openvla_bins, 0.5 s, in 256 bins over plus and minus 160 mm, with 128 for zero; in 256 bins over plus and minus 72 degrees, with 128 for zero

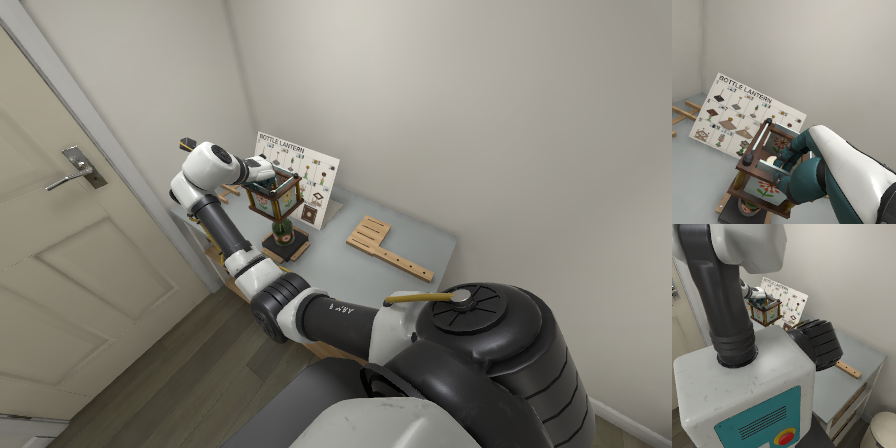R -222 -109 685, -12 44 89, 56 -70 43, 3, tips 15 37 123, 23 55 126, 6 56 125, -10 43 56, -22 42 51. Base. Head -41 46. Camera 1476, 1 -68 -73

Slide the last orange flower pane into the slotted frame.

128 124 124 128 128 128 62 128 121 129 128 129 127 128 131 128 128 126 135 128 127 133 128 128 128 128 128
